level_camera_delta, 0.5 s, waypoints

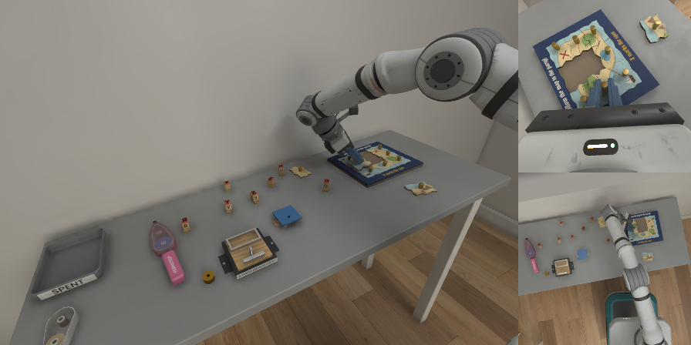R 276 426 713, 67 74 -4, -5 -1 -100, 11. Camera 465, -5 53 84, 100 9 0

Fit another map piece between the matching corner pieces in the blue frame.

R499508500500500500489
